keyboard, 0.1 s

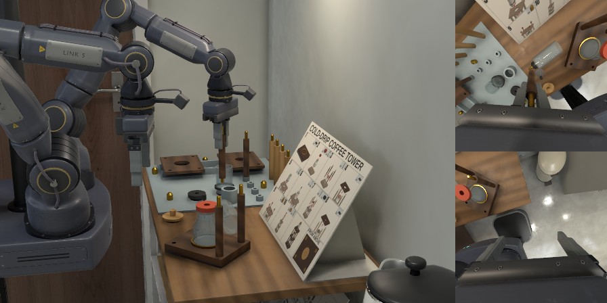R -178 418 1286, 0 100 0, -1 0 -100, 110. L -21 497 1761, 1 100 0, -52 1 -85, 18. Base. Camera 712, 0 28 96, 100 1 0

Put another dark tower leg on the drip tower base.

L> a8 f2 s22 x9
